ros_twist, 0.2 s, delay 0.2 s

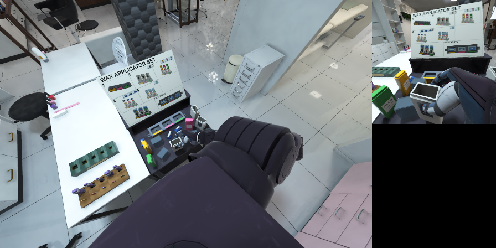R 307 -188 139, 24 68 -70, 94 -33 0, 34, tips 12 14 105, 20 60 105, 5 60 105, -8 34 52, -17 33 47. Base. Head -44 61. Camera 96 -48 784, 35 -34 -87, -69 -72 0

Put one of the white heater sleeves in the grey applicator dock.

twist: {linear: {x: 0.270, y: 0.021, z: 0.016}, angular: {x: 0.01, y: 0.00, z: 0.20}}
gripper: {position: 0.019}
thumb: {thumb_x: 0.000, thumb_y: 0.000, thumb_z: 0.000}
index: {index_x: 0.000, index_y: 0.000, index_z: 0.000}
middle: {middle_x: 0.000, middle_y: 0.000, middle_z: 0.000}
ring: {ring_x: 0.000, ring_y: 0.000, ring_z: 0.000}
little: {little_x: 0.000, little_y: 0.000, little_z: -0.005}
cmd_vel: {linear: {x: 0.000, y: 0.000}, angular: {z: 0.00}}
head: {pan: 0.00, tilt: 0.00}
